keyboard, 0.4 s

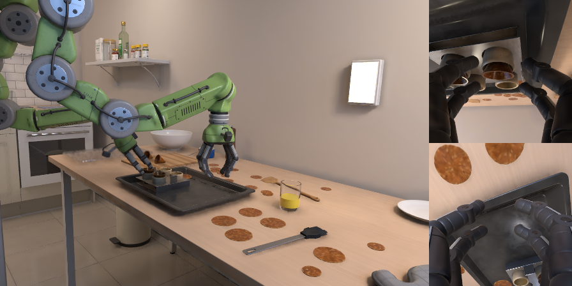R 15 252 964, -1 100 1, -93 0 -36, 36, tips 19 -26 147, 18 25 147, -18 26 147, -18 -26 147. L -262 300 1198, 51 82 26, -45 0 89, 52, tips 18 34 146, 18 -34 146, -18 -34 147, -18 34 147. Base. Camera 372, 1 17 99, 100 -3 0

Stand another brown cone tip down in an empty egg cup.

L> a19 r32 w88 k5 q7 j6 z3
